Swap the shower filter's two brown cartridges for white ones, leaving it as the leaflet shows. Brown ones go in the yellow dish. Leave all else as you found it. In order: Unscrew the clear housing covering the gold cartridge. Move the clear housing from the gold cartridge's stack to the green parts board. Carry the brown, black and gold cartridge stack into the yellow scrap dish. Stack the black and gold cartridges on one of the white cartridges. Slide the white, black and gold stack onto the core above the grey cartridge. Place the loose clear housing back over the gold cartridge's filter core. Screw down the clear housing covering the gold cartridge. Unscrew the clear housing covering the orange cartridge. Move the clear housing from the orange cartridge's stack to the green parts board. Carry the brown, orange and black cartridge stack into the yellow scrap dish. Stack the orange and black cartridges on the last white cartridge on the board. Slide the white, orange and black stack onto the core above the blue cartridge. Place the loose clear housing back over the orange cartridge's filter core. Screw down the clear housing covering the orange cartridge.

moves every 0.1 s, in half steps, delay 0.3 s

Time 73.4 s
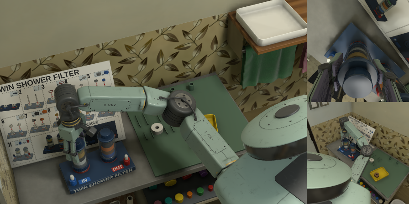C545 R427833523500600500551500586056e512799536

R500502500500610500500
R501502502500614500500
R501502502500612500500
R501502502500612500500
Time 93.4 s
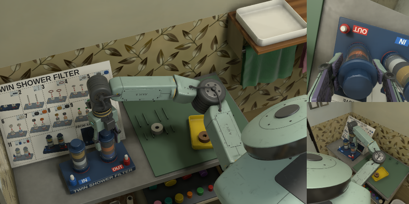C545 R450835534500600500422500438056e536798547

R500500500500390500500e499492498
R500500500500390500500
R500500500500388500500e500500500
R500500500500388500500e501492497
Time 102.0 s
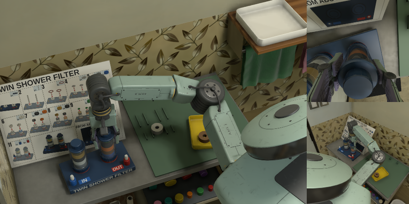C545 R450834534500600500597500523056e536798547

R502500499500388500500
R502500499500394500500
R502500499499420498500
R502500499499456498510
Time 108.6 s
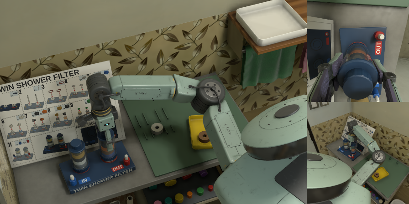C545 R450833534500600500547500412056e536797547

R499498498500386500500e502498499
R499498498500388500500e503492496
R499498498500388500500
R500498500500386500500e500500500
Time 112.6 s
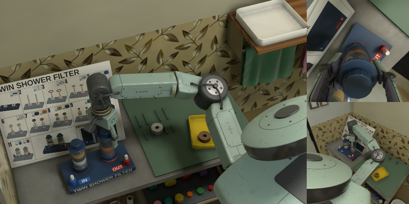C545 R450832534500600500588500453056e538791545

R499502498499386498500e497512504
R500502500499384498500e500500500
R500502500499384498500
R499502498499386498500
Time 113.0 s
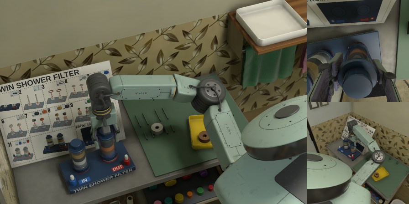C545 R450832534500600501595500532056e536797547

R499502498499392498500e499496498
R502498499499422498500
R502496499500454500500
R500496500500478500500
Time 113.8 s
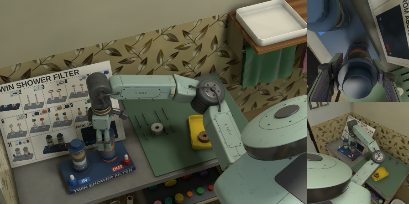C545 R450832534500600500509500600056e536798547

R500482500
R500466500
R500450500
R499440498
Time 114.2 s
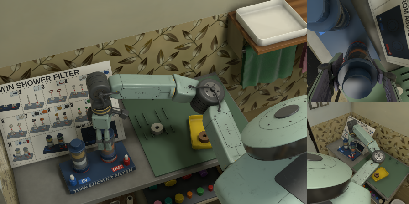C545 R450831534500600500509500600056e535797547

R500434500
R500432500
R500434500
R500446500
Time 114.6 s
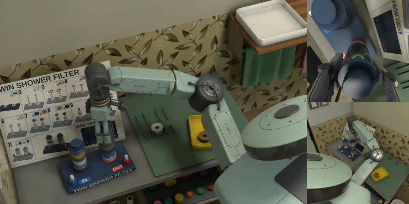C545 R450822534500600500509500600056e534793544

R500464500
R500482500
hold
R500500500
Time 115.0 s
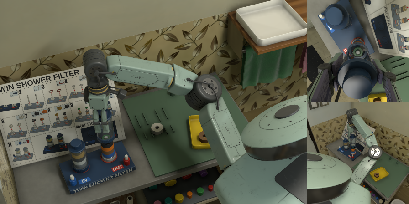C545 R450808534500600500509500600056e532787540

hold
R502498499
R513496500500506500500
R527492501500514500500e529488504
R548492499500524500500
R566496500500532500500
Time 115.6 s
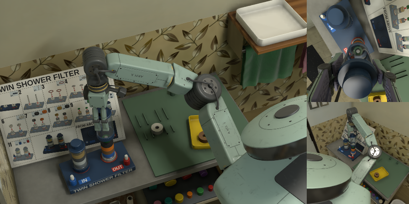C545 R451806534500600500510500600056e531785540

R574506498500538500500
R572516499497540499500
R571532500497542499500
R566544500497540499500
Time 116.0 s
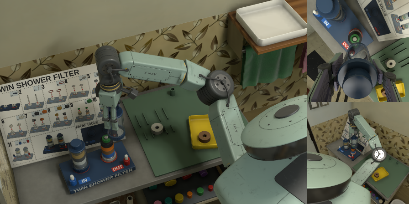C545 R462805534499600501528499596056e541783542

R566554500499540498500
R566560500499540498500
R564560499499540498500e578514501
R564560499497540499500e578512497
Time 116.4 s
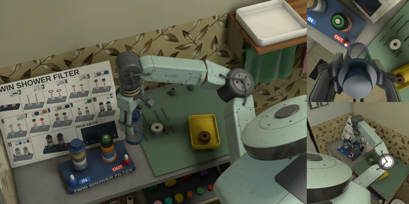C545 R476813533499600500555500583056e557785545

R564560499500540500500
R559554499500536500500
R544540499499526498500
R529528502497518499500
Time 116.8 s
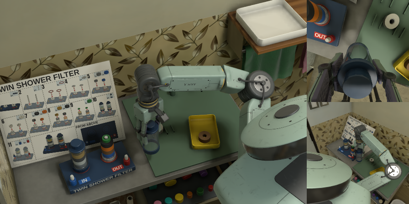C545 R490826533500600500577500563056e574788546

R513514500500510500500
R504504500500504500500
hold
hold
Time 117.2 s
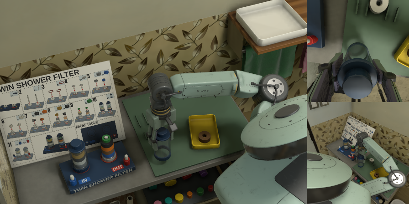C545 R498834533500600500587500549056e585791544

R500512500
R500522500
R500526500
R500520500
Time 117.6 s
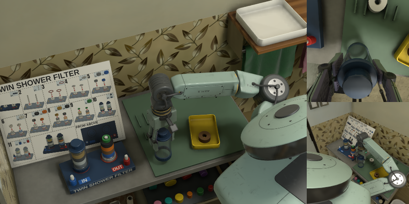C545 R498834533500600500588500548056e586791544

R500514500
R500506500500500500518
hold
R500502500
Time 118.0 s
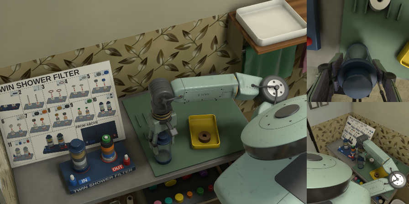C545 R498839533500600500588500548056e586793545

hold
hold
hold
hold
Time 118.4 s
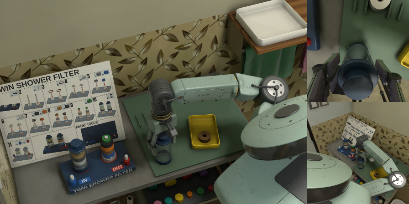C545 R498840533500600500588500548072e586794545

hold
R500484500500502500500
R500464500500506500500
R500432500500512500500
R500408500500518500500
R496406500500518500500e488446475
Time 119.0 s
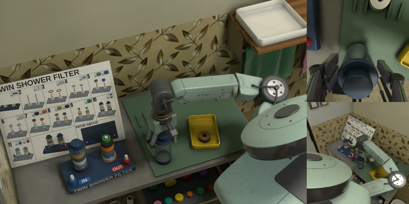C545 R498839533500600500588500548074e586793545

R489422501500518500500
R465450501500516500500e458470495
R436478501500516500484e428496516
R408504501500518500500e406502520
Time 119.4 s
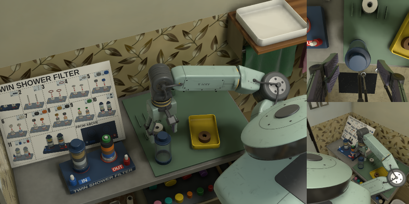C545 R498824533500600500592500539074e585785541

R393516502502520499500e398498513
R390516501502520499500e389512513
R387518500501520502500e389518508
R388520502501520502500e396512496
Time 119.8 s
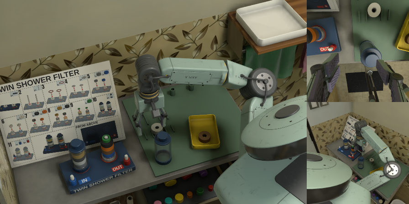C545 R486816533500600499597500526069e572782543

R397518502501520502500
R420512500501516502500
R448508502501510502500
R474504501
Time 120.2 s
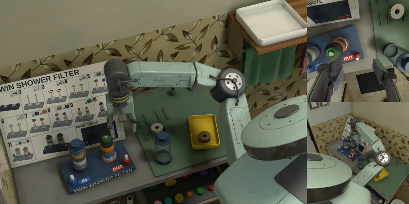C545 R463819534501600499599499512058e548783543

hold
hold
R501500502501500502500
R500504500
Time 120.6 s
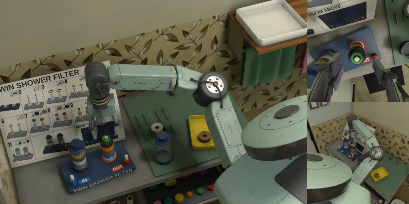C545 R451821534501600499600499503058e537784541

R500520500
R499540503
R500568504
R501584502
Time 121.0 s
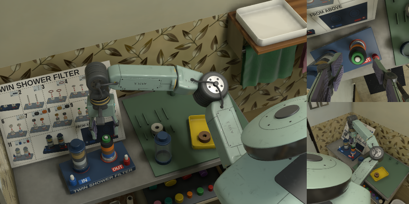C545 R450822534500600500600500503058e537784541

R502576499
R499554498
R500528500
hold
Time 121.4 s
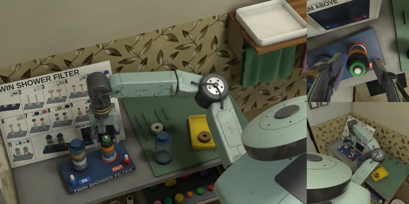C545 R450834534500600500600500503058e538790544

R500500500
R500500500501500502475
hold
hold
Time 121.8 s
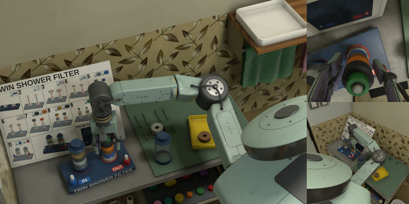C545 R450842534500600500600500503058e539793546

hold
hold
hold
hold
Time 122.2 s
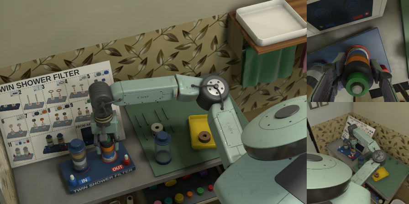C545 R450842534499600500600501503043e539793546

hold
hold
hold
R500492500
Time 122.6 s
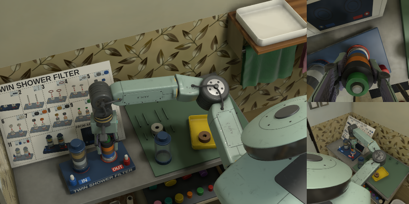C545 R450842534499600500600501503042e539793546

R500480500
R499460498
R499444498
R500432500
R500430500
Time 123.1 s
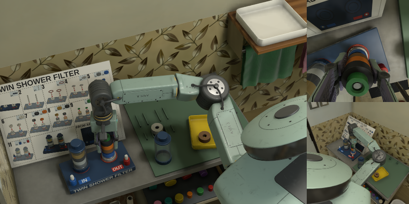C545 R450839534499600500600501503042e539792546

R500442500
R500460500
R500478500
hold
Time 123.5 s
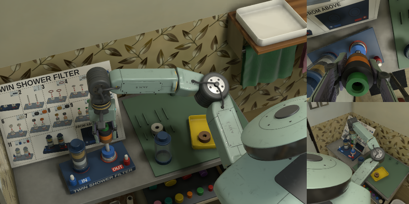C545 R450825534499600500600501503042e538787543

hold
hold
R517500508
R538498515
R567498526
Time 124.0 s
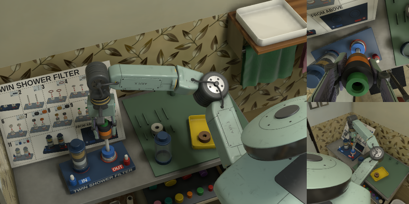C545 R450821534499600500600501503042e537784541

R591502534499500498500
R604512542e602504514
R605520541e604510511
R605526539
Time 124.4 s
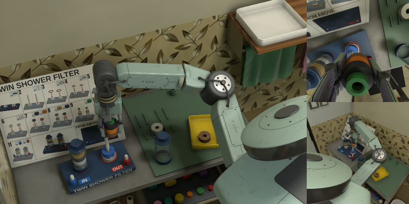C545 R456821536499600500600501503042e545785543

R607530540
R607530540
R605530541
R604532542
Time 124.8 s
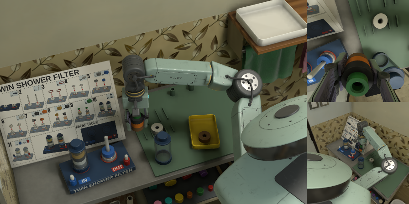C545 R477824544499600500600501503042e567787546

R605532541
R605530539e590526471
R605530539e591500453
R603532540e585504451
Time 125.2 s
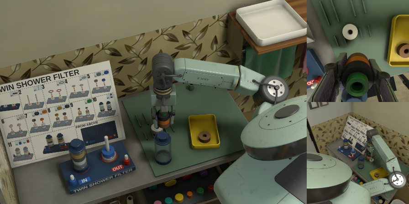C545 R502831554499600500600501503042e589795545

R597530538e573516457
R578522530e554520468
R549514519e531514481
R524506509e514508491
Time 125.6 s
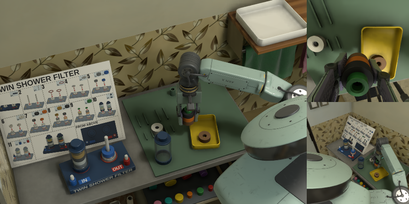C545 R521837561500600500600500503042e608798536

hold
hold
hold
hold
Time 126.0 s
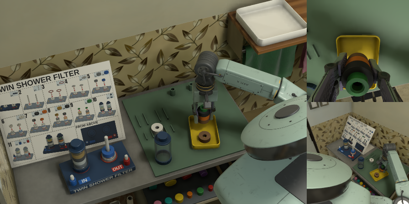C545 R536842567500600500600500503042e616802532

R499514503
R499530503
R499548503500502500500
R501552502
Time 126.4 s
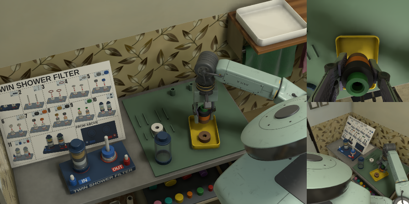C545 R536841567500600500600500503042e616802532

R500544500
R500526500
R500514500
R500506500500500500510
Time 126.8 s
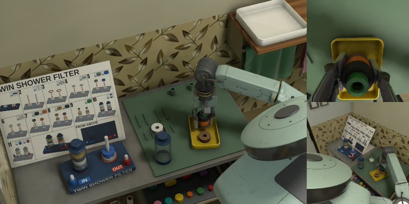C545 R536850567500600500600500502042e617806532

R500504500500500500509
hold
hold
hold
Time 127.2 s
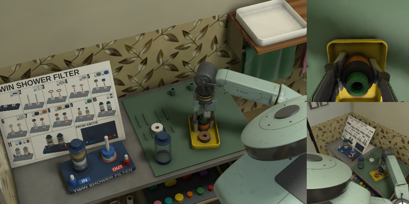C545 R536854568500600500600500502043e618808532

hold
R500490500
R500482500
R497478499
R497478499
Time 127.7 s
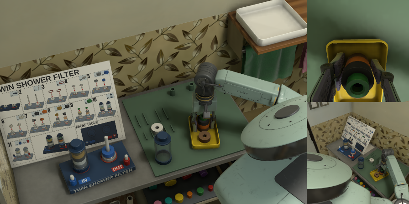C545 R536854568500600500600500502051e618808532

R500486500
hold
hold
R500500500500500500483
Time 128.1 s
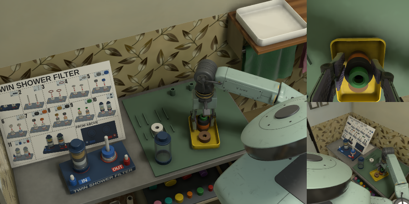C545 R536850567500600500600500502051e617806532

hold
hold
hold
hold
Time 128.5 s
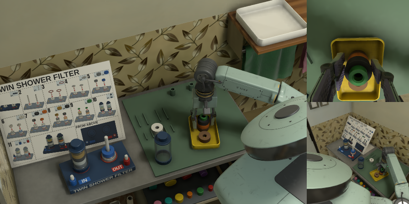C545 R536850567500600500600500502050e617806532

hold
hold
hold
R496486502
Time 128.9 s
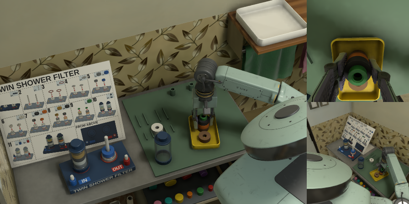C545 R536849567500600500600500502042e617806532

R489472501
R467462500
R442462499
R418470499
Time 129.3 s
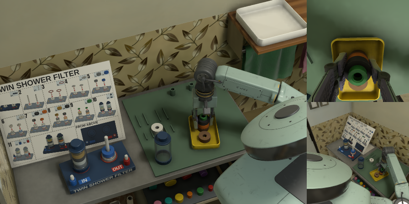C545 R536849567500600500600500502042e617805532

R404482499
R396486500
R399488501
R402488499
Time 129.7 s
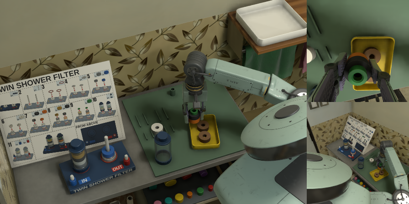C545 R525841567500600500600500502042e607800537

R411492500
R431492499
R456496501
R480498500
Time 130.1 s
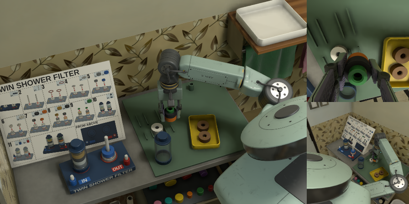C545 R503839567501600500600499502042e588796545

R494498501
hold
hold
hold
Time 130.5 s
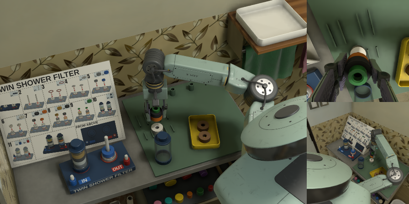C545 R493838567500600500600500502042e579795548

hold
R501516497
R503532496
R503548496500498500500
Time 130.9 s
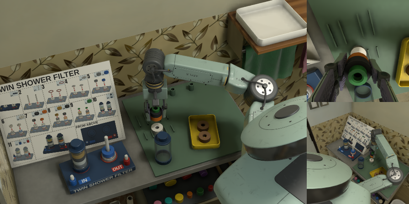C545 R493837567500600500600500502042e579795548

R503556496
R501546497
R500530500
R500514500
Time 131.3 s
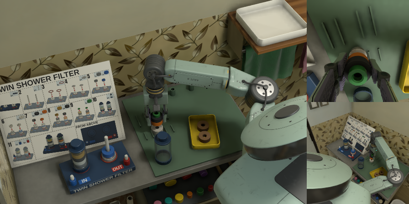C545 R493845567500600500600500503042e580798548

R500506500500500500512
hold
hold
hold
